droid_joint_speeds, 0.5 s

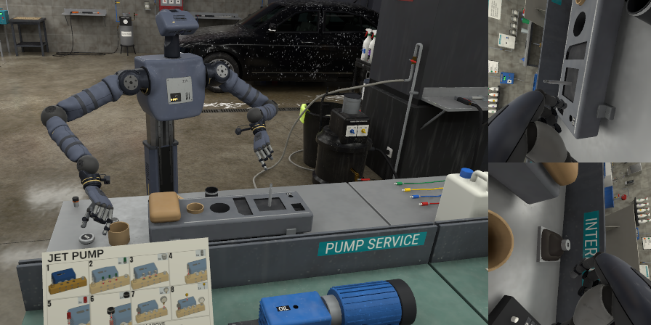R joints 12 73 -31 91 42 -28 -12, 544 -539 128, 30 -51 -81, 86 51 0, 51, tips 15 2 125, 14 92 126, 6 43 74, -10 40 66, -21 39 60. L joints 26 53 -41 126 26 -65 -4, 509 224 191, 43 35 -83, -64 77 0, 72, tips 15 12 123, 15 -106 124, 6 -44 75, -10 -40 66, -21 -39 60. Torso joints 791. Base. Camera 1794 -838 914, -74 54 -40, 57 82 4

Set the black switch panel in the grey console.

[0.23, -0.12, -0.41, -0.67, 0.66, 0.49, -0.73, 0.47, 0.000, 0.000, 0.000, 0.000, 0.000, 0.000, 0.000, 0.000, 0.000, 0.000, 0.000, 0.000, 0.000, 0.000, 0.000, 0.00, 0.00, 0.00, 0.00, 0.00, 0.00, 0.00, 0.25, 0.000, 0.000, 0.000, 0.000, 0.000, 0.000, 0.000, 0.000, 0.000, 0.000, 0.000, 0.000, 0.000, 0.000, 0.000, 0.000, 0.000, 0.000, 0.000]
